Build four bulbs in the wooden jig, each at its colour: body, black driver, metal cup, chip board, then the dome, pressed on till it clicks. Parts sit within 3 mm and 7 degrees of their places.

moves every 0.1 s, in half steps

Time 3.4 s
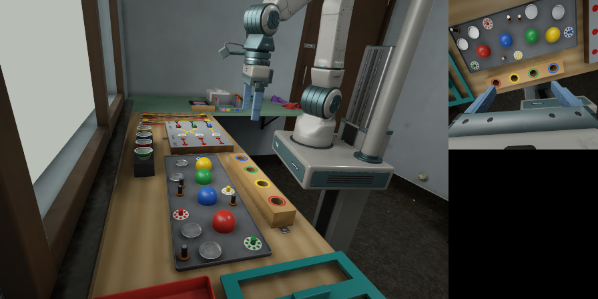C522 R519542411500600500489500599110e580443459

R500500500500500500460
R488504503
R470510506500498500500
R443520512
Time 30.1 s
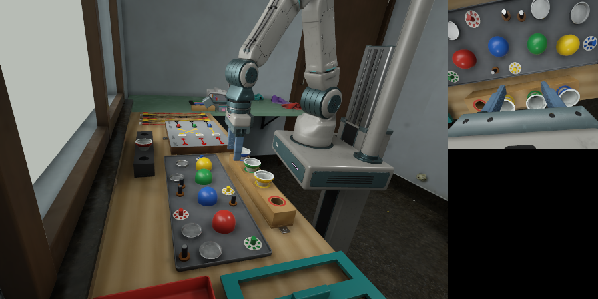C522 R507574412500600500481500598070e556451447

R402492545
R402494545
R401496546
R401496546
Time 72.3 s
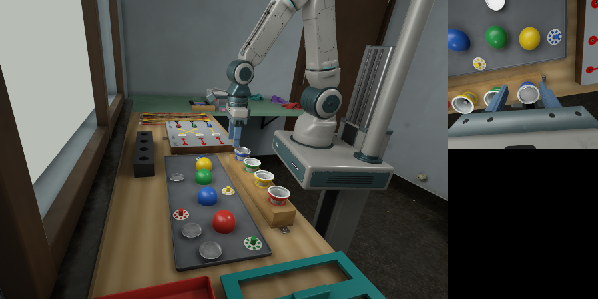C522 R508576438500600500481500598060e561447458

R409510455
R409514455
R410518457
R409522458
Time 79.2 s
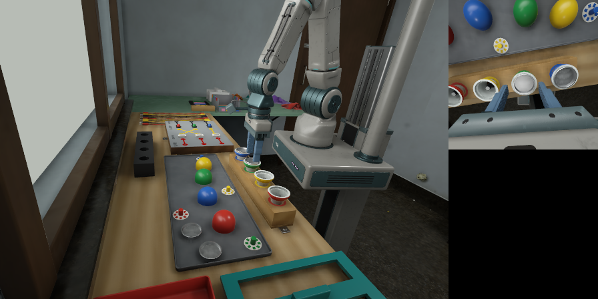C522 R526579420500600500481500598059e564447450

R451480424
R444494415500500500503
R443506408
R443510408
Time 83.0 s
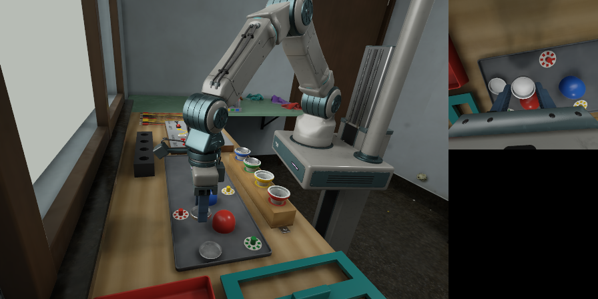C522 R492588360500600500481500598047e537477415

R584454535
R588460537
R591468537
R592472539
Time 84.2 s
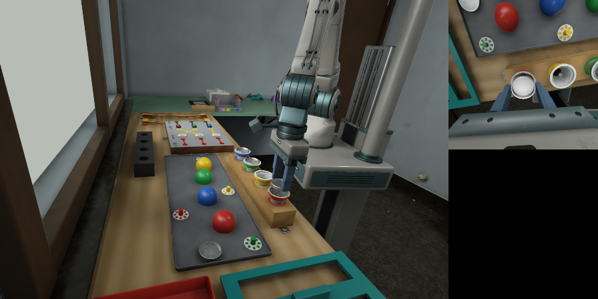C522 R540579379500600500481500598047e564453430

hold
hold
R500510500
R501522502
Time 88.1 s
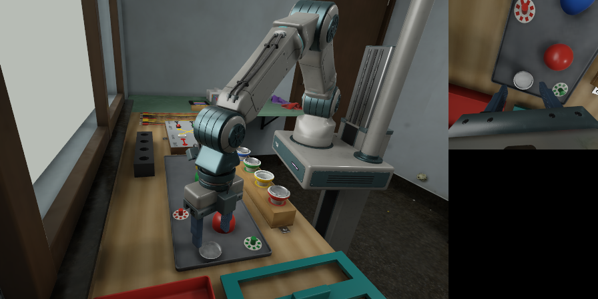C522 R498592343500600500576500565062e546486399

hold
R498524501
R498548501
R500552500
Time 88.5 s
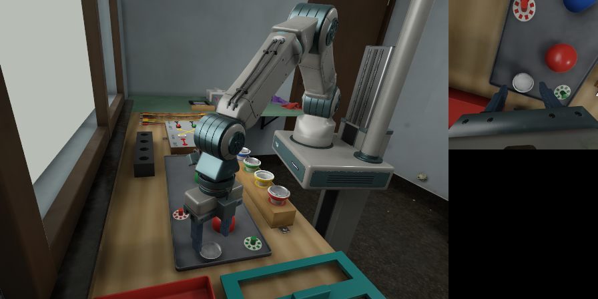C522 R498597343500600500576500565062e545488398

R500536500
R501518502
hold
hold
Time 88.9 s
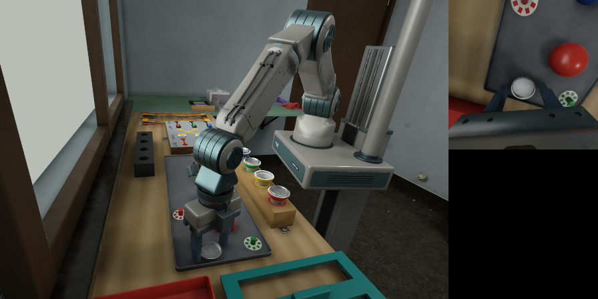C522 R498602343500600500576500565062e544491396

R500500500500500500480
hold
hold
hold
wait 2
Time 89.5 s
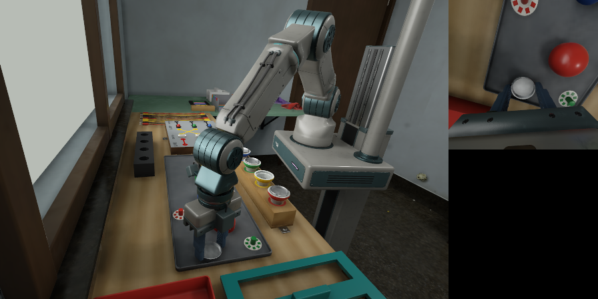C522 R498602343500600500576500565048e544491396

R500482500
R502462503
R512442521
R526434542e519432543
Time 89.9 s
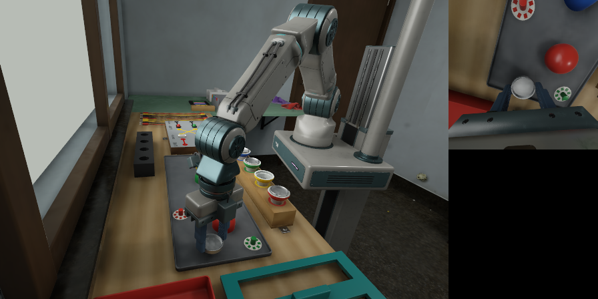C522 R498595344500600500576500565048e546486399

R541436567e528418556
R549446583
R555456591
R559462593
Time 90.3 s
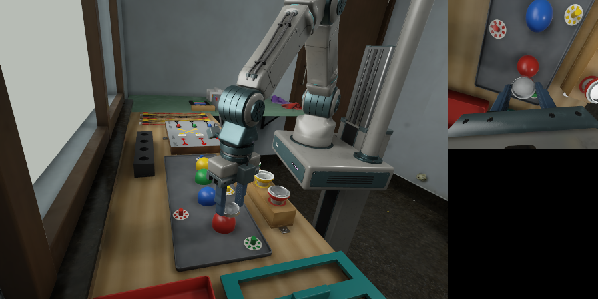C522 R508584360499600500576501565048e553469411

R558468596
R558474596
R558478596
R560482595
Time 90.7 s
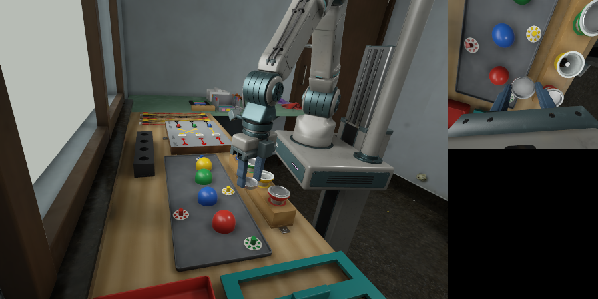C522 R520578380499600500576501565048e562456425

R560488595
R555498591
R540510570
R526516542
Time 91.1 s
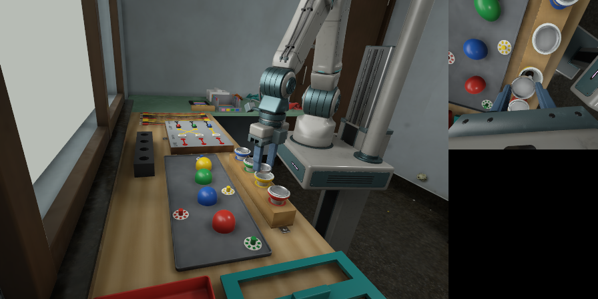C522 R532577398499600500576501565048e569449437

R512512518
R505504507
hold
hold
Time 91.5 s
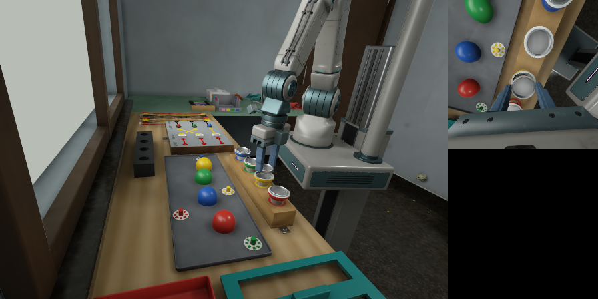C522 R533579400500600500576500565048e569449438

R500512500
R501524502
R501528502
R501522502
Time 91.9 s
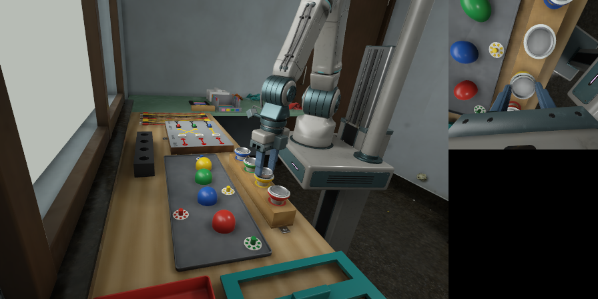C522 R533583400500600500576500565048e567451435

R500512500
hold
hold
hold
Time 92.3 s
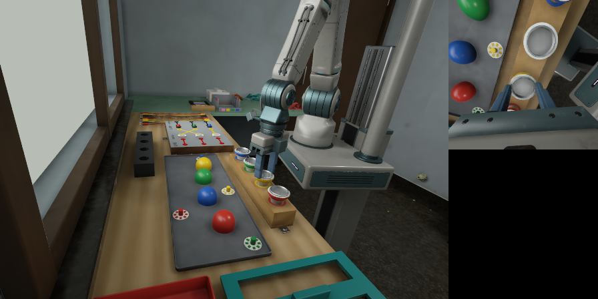C522 R533584400500600500576500565048e566451434

R500500500499500498512
hold
hold
hold
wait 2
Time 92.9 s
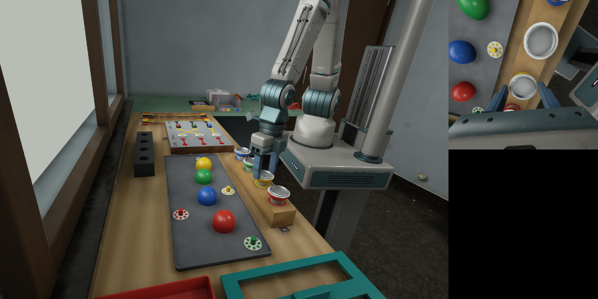C522 R533584400500600500576500565060e566451434

R500482500
R497466502500498500500
R483464504500488500500
R465474505500478500500
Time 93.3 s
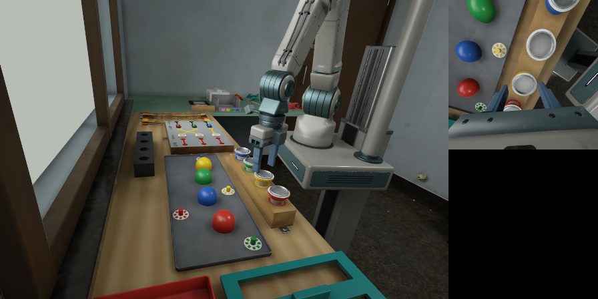C522 R531578401500600500572500569060e568449438

R446488506500472500500
R438500508500468500468
R434512509500466500500
R435522508500466500500
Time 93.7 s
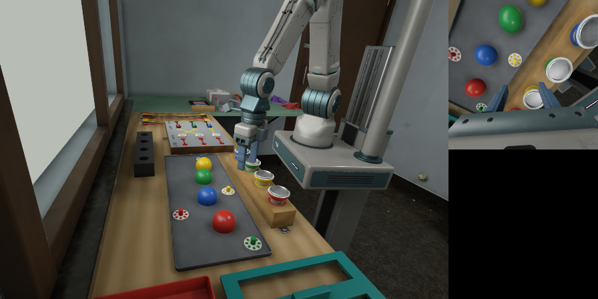C522 R518579403500600500554500584060e562451438

R442534508500464500500
R451542507500464500500
R467544505500466500500
R479542502498468501500
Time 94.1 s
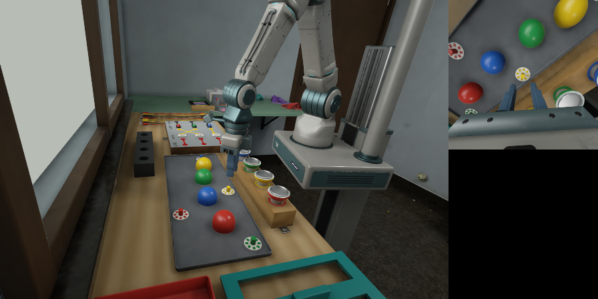C522 R509588404501600500531500595028e551457435

R491534501498470501500
R496524501500474500500
R498512501500484500500
hold
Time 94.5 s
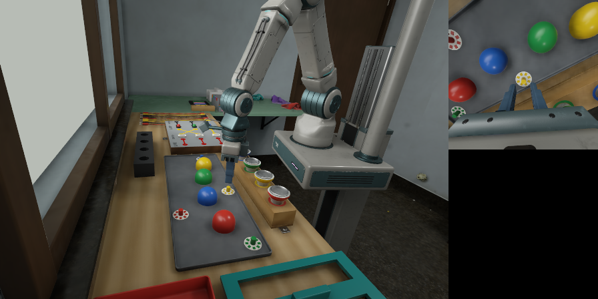C522 R508592404500600500516500599028e546460433

hold
R501520502
R501542502
R498548501
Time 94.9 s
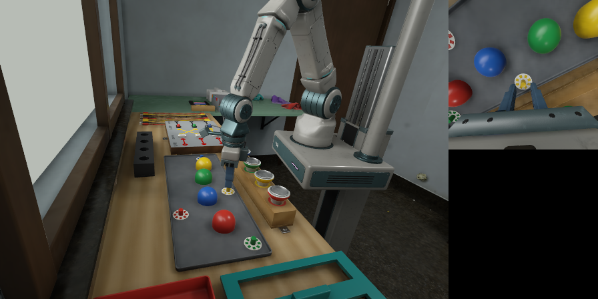C522 R508598404501600500516500599028e543462432

R498536501
R500518500
hold
R500500500
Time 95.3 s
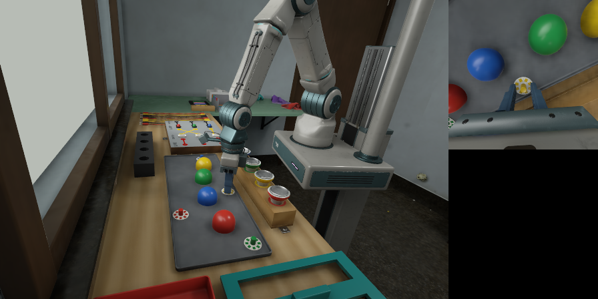C522 R508601404500600500516500599028e540465429

R500500500501500502480
hold
hold
hold
hold
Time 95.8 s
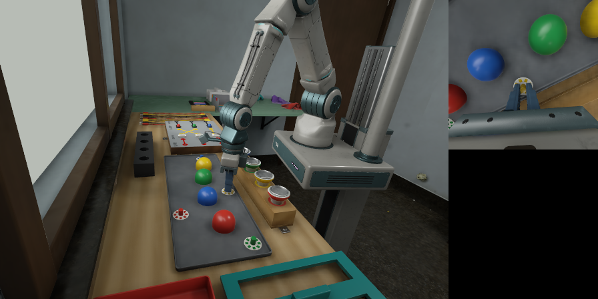C522 R508601404500600500516500599011e541465429

hold
R500482500
R501460502
R507434500
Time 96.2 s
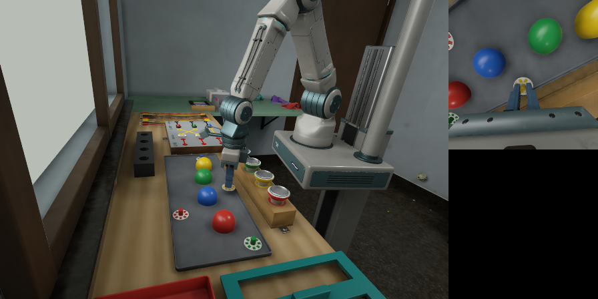C522 R508596404500600500516500599011e543463431

R518416498
R542410493
R566418491
R587444489
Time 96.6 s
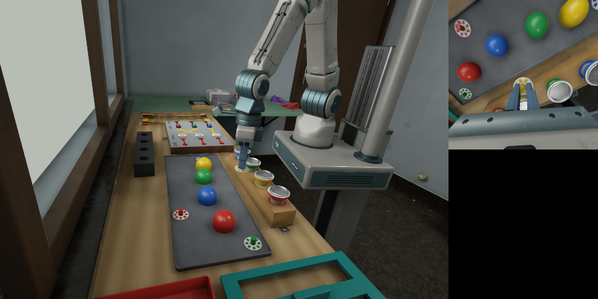C522 R518578402499600500516500599011e558452439

R594470489
R578496490
R553512493
R525512495
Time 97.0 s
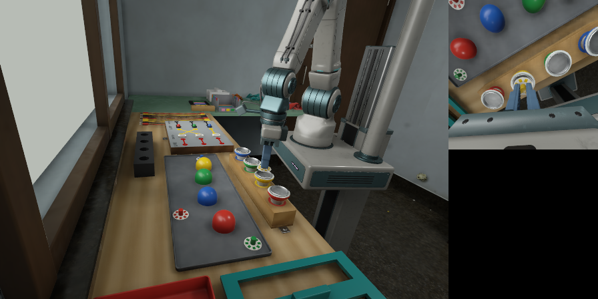C522 R533578401500600500516500599011e567449441

hold
R500500500
hold
hold
hold
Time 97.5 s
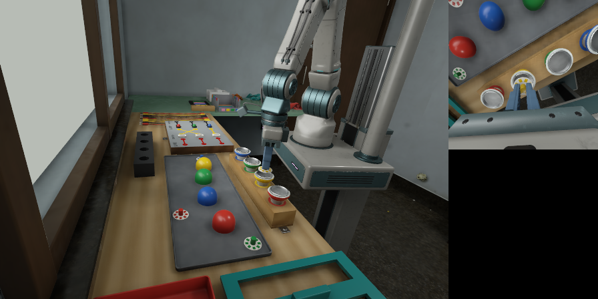C522 R533578400500600500516500599011e567449441

R500508500
R500518500
R500524500
R500524500
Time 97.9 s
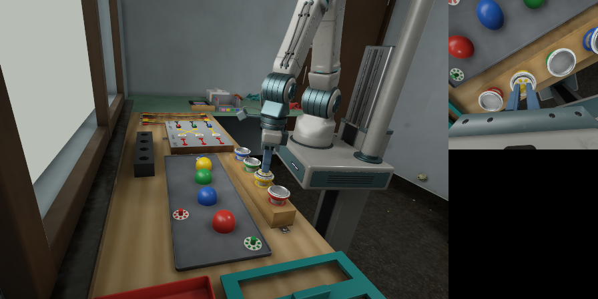C522 R533581400500600500516500599011e565450438

hold
R500506500
hold
hold
hold
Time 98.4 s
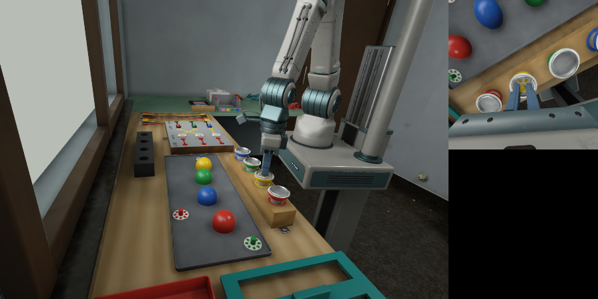C522 R533583400500600500516500599011e564451437

R500498500500500500515
hold
R500500500
hold
hold
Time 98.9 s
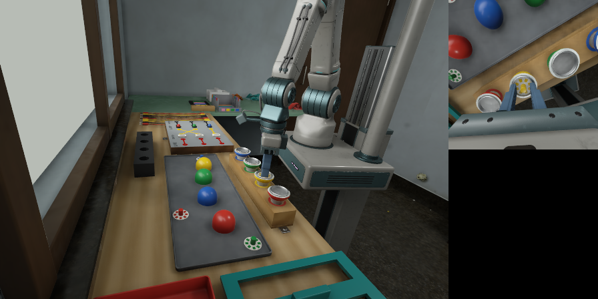C522 R533583400500600500516500599026e564451437

hold
R500480500
R494462499
R472456488
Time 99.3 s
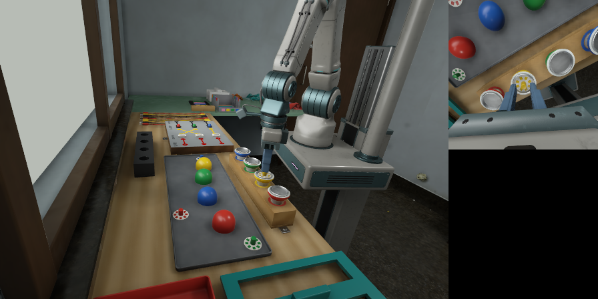C522 R533578400500600500516500599026e566449440

R445464472
R420482460
R409500455500500500503
R406512455
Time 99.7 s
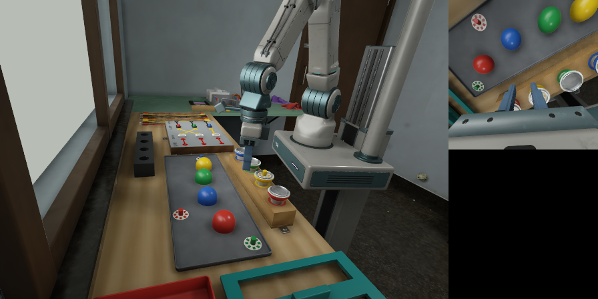C522 R516575392500600500516500599029e560452436

R405518453
R405522453
R406526455
R409530455
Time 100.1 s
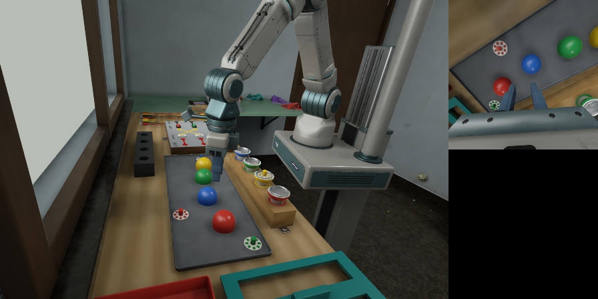C522 R496580382500600500516500599029e547462428

R412534456
R416540458
R424542462
R445540472
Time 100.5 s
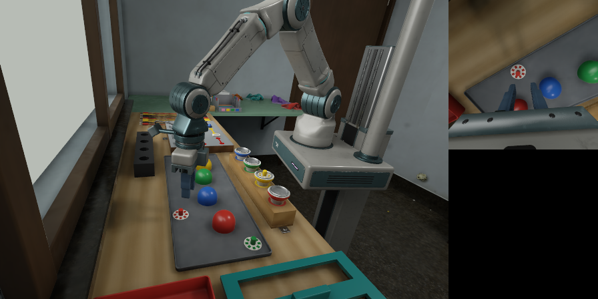C522 R479588374500600500516500599029e534475420

R467532484
R486518493
hold
hold
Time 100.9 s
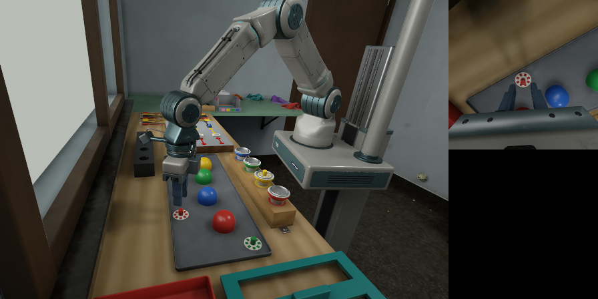C522 R476592373500600500516500599029e531481418

hold
hold
R502522499
R502544499
R503550501
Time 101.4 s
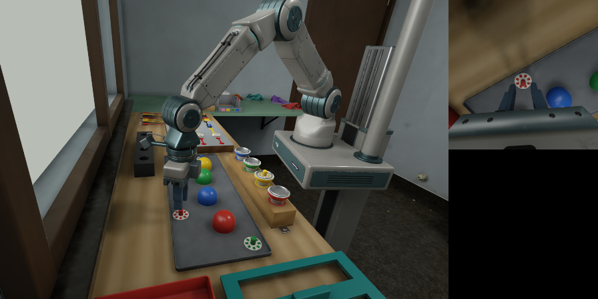C522 R477596372500600500516500599029e529483416

R500536500
R501520502
hold
hold
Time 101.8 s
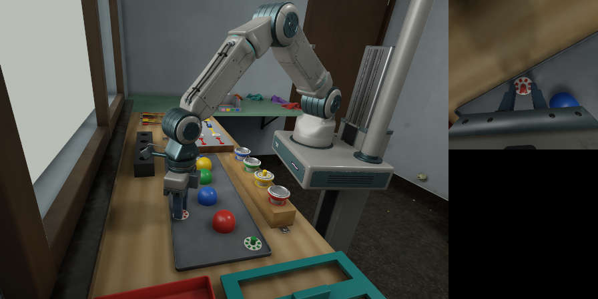C522 R477601372500600500516500599029e528485415

R500498500500500500479
hold
hold
hold
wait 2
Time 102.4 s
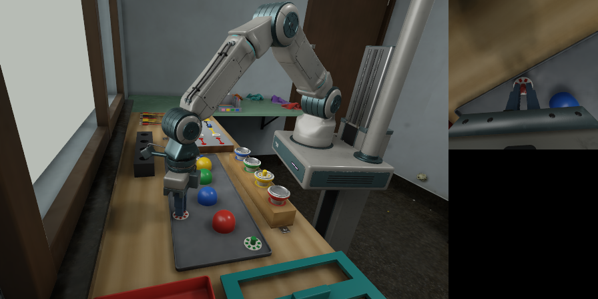C522 R477601372500600500516500599011e528485415

R500482500
R504464502
R524446503
R549440505
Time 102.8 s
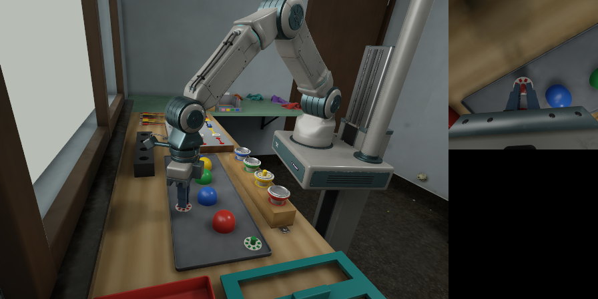C522 R480593373500600500516500599011e531481417

R575440507
R592448510
R597458511
R602464511
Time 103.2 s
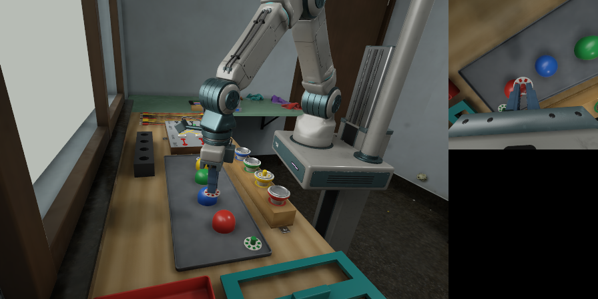C522 R499583375499600500516500599011e544467421

R603468512
R604470511
R604474511
R604480511
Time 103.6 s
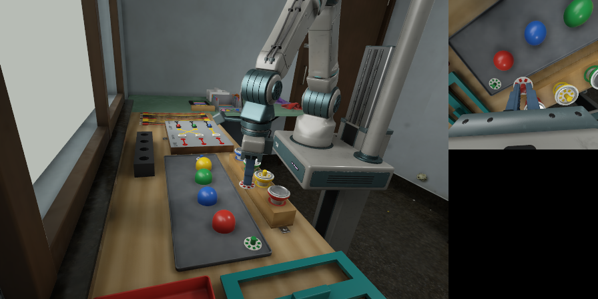C522 R521577377499600500516500599011e557458426

R603486512
R597494511
R573506508
R545514506
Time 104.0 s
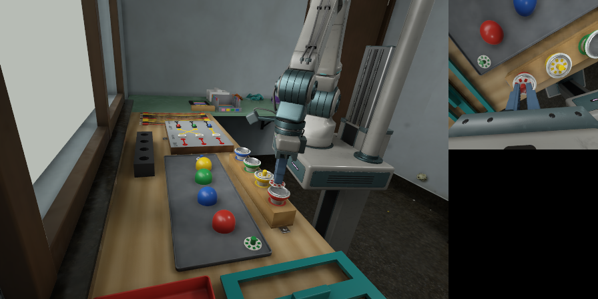C522 R538577379499600500516500599011e567453430

R518512502
R506506501
hold
R500500500
R500500500
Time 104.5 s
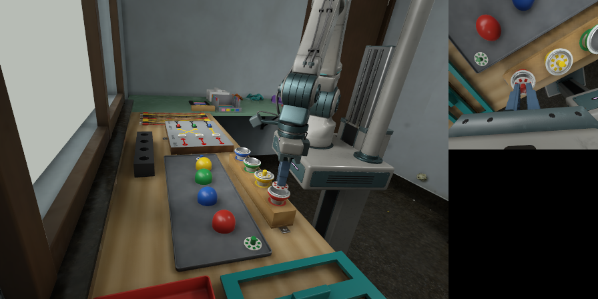C522 R540578379500600500516500599011e568453429

R498510501
R498520501
R498524501
R501522502
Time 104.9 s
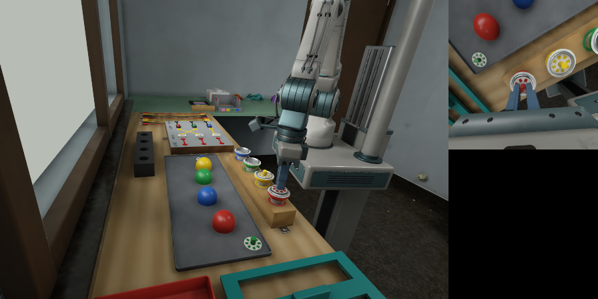C522 R540581379500600500516500599011e567454427

R501516502
hold
hold
R497500499500500500515
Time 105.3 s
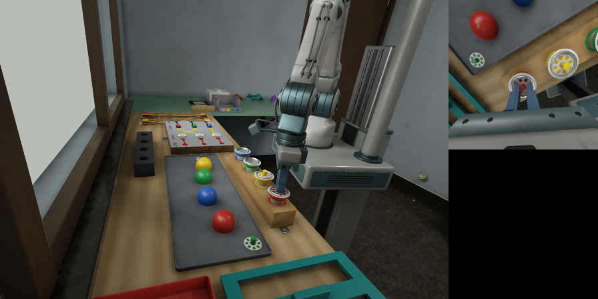C522 R540583379500600500516500599011e566455426

hold
R500500500
hold
hold
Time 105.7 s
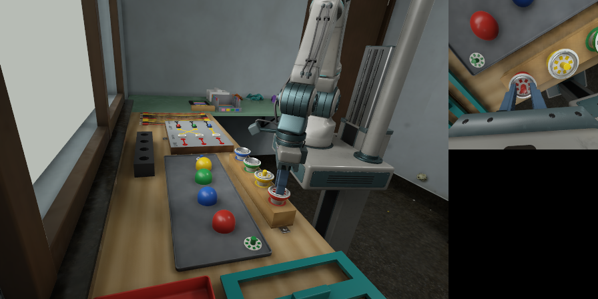C522 R540583379500600500516500599026e566455426

hold
R500480500
R498462497
R485458479
